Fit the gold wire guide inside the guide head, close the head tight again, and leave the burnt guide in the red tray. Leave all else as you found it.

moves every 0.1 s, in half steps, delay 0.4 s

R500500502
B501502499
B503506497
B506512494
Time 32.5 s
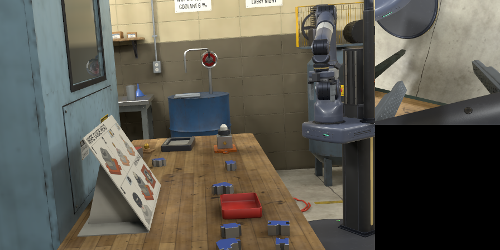C510 R646569775500600501552501415110e673475845

B509518490
B512524487
B515530484
B518535482
B521540479
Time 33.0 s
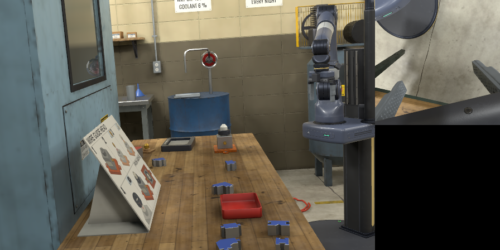C510 R646569772500600500551500414110e673475843

B523545476
B526549473
B528553472
B530556470
B531558468
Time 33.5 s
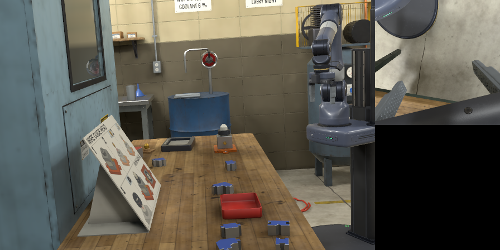C510 R641570754500600500545501411110e673475825

B532561467
B533563467
B534564466
B535565464
B534564465
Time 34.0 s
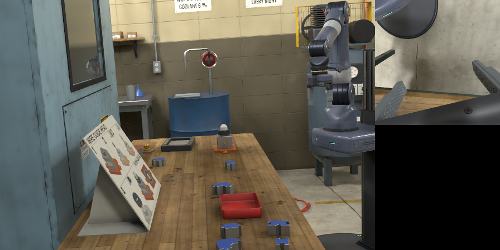C510 R630570726500600501535501406110e671475794

B534565465
B534563466
B533561467
B532559468
R500498502 B529556470
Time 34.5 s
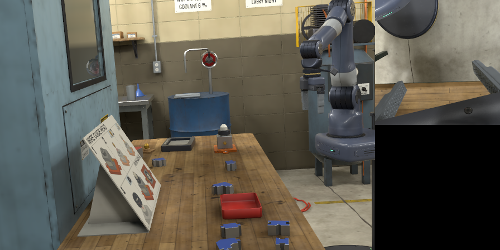C510 R614570696500600501522501403110e663475758

B527553472
B526550474
B524545476
B521541478
B518535481
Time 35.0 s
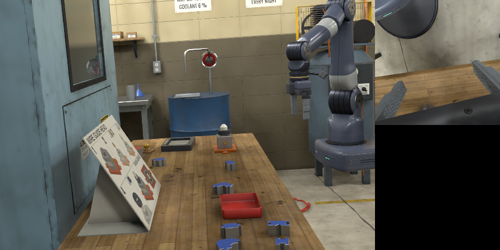C510 R596569669500600501511501401110e652475724

B516530484
B513525487
B509519490
B506513492
B504507496
